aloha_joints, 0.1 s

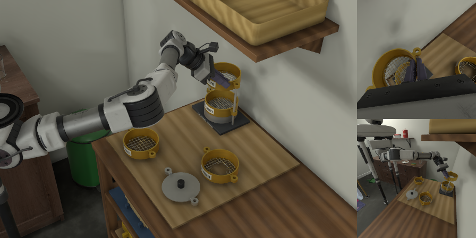R joints 8 106 -100 87 -123 80 92, 875 304 196, 75 -10 -66, -13 -99 1, 6. Torso joints 653. Camera 554 -934 1138, 10 75 -65, 99 -13 0
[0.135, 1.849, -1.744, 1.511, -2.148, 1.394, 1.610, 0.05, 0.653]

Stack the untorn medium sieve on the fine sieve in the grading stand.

[0.134, 1.828, -1.760, 1.517, -2.172, 1.384, 1.630, 0.00, 0.653]
